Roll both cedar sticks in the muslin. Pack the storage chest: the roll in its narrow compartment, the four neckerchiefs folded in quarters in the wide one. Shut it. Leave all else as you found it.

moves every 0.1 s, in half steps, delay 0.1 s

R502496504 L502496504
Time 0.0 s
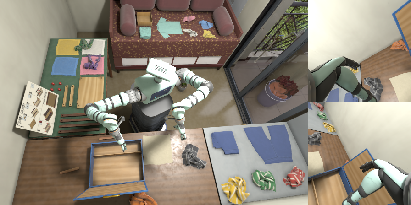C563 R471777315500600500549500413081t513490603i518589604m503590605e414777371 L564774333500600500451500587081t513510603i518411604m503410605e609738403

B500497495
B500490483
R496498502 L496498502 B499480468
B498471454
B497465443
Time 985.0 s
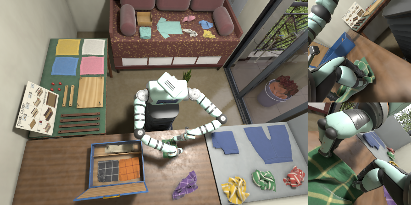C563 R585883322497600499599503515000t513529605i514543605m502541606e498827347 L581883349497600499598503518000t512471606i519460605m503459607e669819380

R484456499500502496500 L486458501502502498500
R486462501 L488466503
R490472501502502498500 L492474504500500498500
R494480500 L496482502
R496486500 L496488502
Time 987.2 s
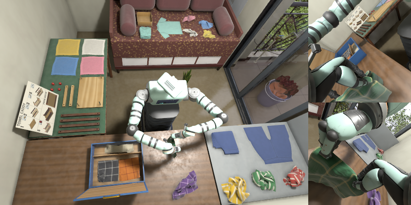C563 R573851319501600500600499509000t513529605i514543605m502541606e485809348 L570850345500600500599500517000t512471606i519460605m503459607e661801375

R484448493 L486448493
R486454493500502502500 L488456493
R490462495 L490464495
R492474498500502500500 L494474498
R494484500 L496484500
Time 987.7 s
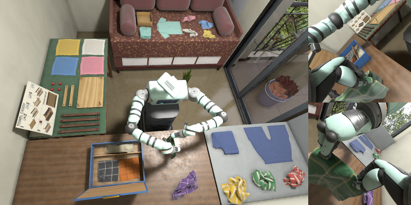C563 R570837316500600500600500507000t513529605i514543605m502541606e484802349 L567838343499600500599500517000t512471606i519460605m503459607e657793374

R498490500 L498490502
hold
L500498502
hold
hold
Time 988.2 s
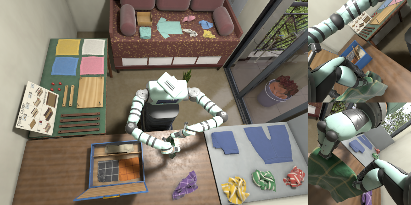C563 R569836316500600500600500506000t513529605i514543605m502541606e484801349 L567836342499600500599501517000t512471606i519460605m503459607e657793374

hold
hold
hold
hold
hold
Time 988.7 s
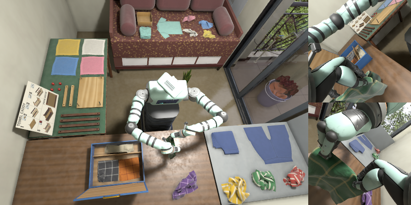C563 R569836316500600500600500506000t513529605i514543605m502541606e484801349 L566836342499600500599501517000t512471606i519460605m503459607e657793374

hold
hold
hold
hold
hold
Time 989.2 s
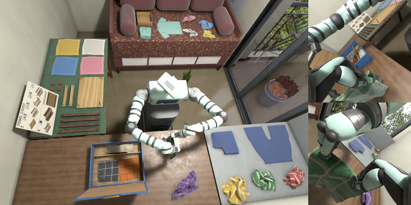C563 R569836316500600500600500506000t513529605i514543605m502541606e484801349 L567836342499600500599501517000t512471606i519460605m503459607e657793374

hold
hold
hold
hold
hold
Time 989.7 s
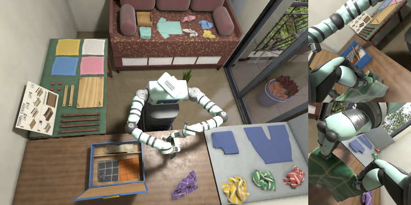C563 R569836316500600500600500506000t513529605i514543605m502541606e484801349 L567836342499600500599501517000t512471606i519460605m503459607e657793374

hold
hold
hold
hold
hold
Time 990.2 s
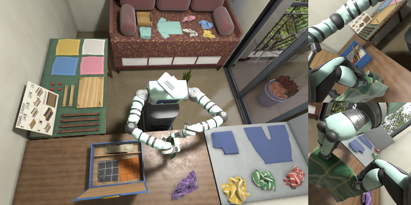C563 R569836316500600500600500506000t513529605i514543605m502541606e484801349 L567836342499600500599501517000t512471606i519460605m503459607e657793374

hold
R490490497 L492490498
R482482491500502500500 L482482491
R473474484e494490504 L471474486
R465468480500502500500e492484506 L465470480
R461468478 L463468478
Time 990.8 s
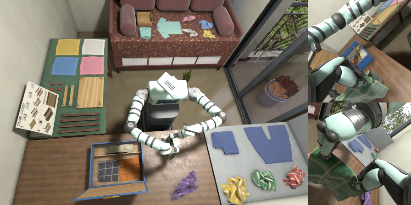C563 R565832313500600500600500505000t513529605i514543605m502541606e481799350 L562832339500600500599500517000t512471606i519460605m503459607e651791371

R461466476498502500500 L463466478
R463466478 L463466480
R465466478500502500500 L463466480
R471472482 L469470482
R477478487500502500500 L477476487
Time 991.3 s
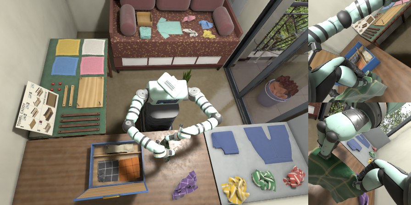C563 R555825307501600500600499504000t513529605i514543605m502541606e479796351 L553825333500600501599500517000t512471606i519460605m503459607e641788367

R484482491 L484482493
R490488495 L490488495
R496492500
L500496502
hold
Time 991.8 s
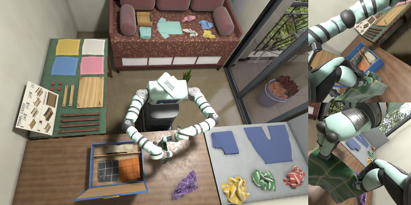C563 R551821304501600500600499503000t513529605i514543605m502541606e479795351 L549821330500600500599500517000t512471606i519460605m503459607e636787366

hold
hold
hold
R504498502 L502498504
L504498504
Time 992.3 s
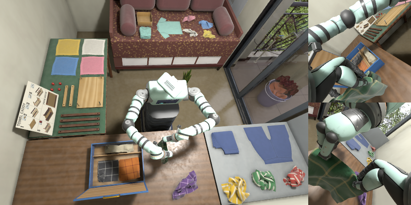C563 R551821304501600500600499503000t513529605i514543605m502541606e479795351 L549821330499600500599500517000t512471606i519460605m503459607e636787366

hold
hold
hold
B501498500
B504490500
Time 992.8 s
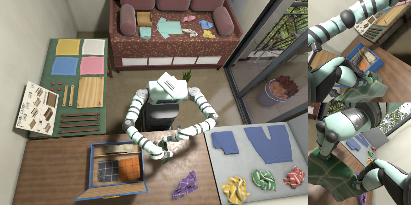C563 R551821304501600500600499503000t513529605i514543605m502541606e479795351 L549821330499600500599501517000t512471606i519460605m503459607e637787366

R498498502500502500500 B509478500
B514466501
B519456501
B522449500
B523446500
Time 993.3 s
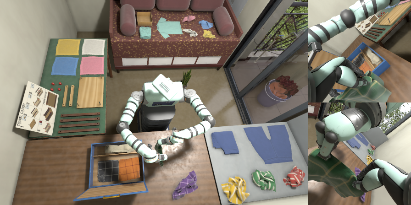C563 R535821295500600500600500503000t513529605i514543605m502541606e460795341 L533821321499600500599501517000t512471606i519460605m503459607e617787355

B523446500
B522449501
B519455501
B515465500
B510476500
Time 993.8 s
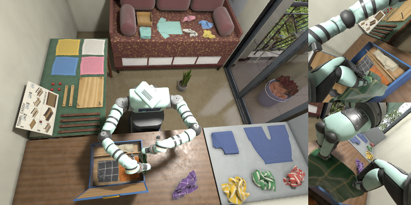C563 R509822280501600500600499503000t513529605i514543605m502541606e435795327 L506822307500600500598500517000t512471606i519460605m503459607e593787342

B505489500
hold
hold
hold
R494500500500500500500
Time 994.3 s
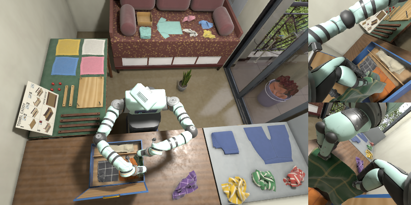C563 R506821279500600500600500503000t513529605i514543605m502541606e433795326 L504821305499600500598501517000t512471606i519460605m503459607e591787341

hold
hold
hold
hold
L502496504
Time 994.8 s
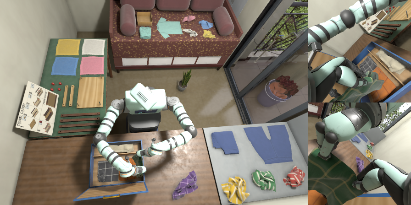C563 R505822278500600500600500503000t513529605i514543605m502541606e433795326 L503821305500600500599500517000t512471606i519460605m503459607e590787341

hold
L500498502
hold
hold
hold
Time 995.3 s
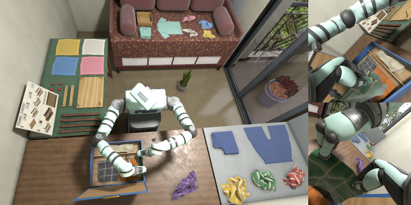C563 R506821278500600500600500503000t513529605i514543605m502541606e433795326 L503821305500600500598500517000t512471606i519460605m503459607e590787341

hold
hold
hold
hold
hold
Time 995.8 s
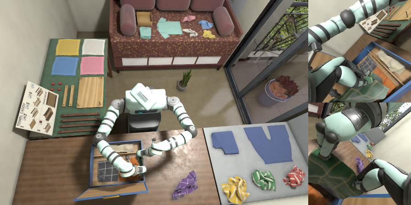C563 R506821278500600500600500503000t513529605i514543605m502541606e433795326 L503821305499600500598500517000t512471606i519460605m503459607e590787341

hold
hold
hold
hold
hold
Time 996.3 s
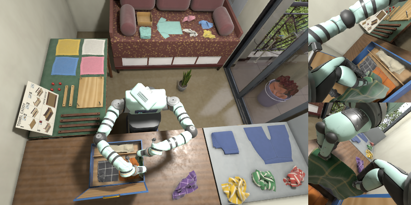C563 R506821278500600500600500503000t513529605i514543605m502541606e433795326 L503821305499600500598500517000t512471606i519460605m503459607e590787341

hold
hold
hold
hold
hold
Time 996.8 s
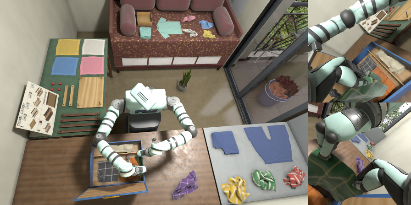C563 R506821278500600500600500503000t513529605i514543605m502541606e433795326 L503821305499600500598500517000t512471606i519460605m503459607e590787341

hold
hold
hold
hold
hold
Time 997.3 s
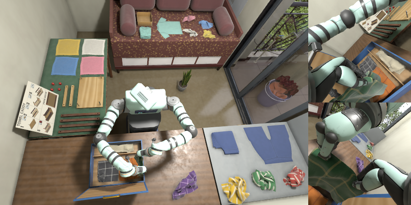C563 R506821278500600500600500503000t513529605i514543605m502541606e433795326 L503821305499600500598500517000t512471606i519460605m503459607e590787341

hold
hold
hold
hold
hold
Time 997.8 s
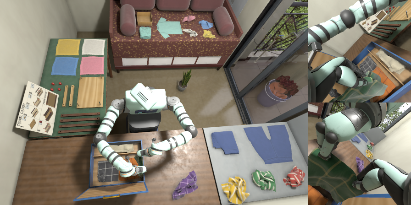C563 R506821278500600500600500503000t513529605i514543605m502541606e433795326 L503821305499600500598500517000t512471606i519460605m503459607e590787341

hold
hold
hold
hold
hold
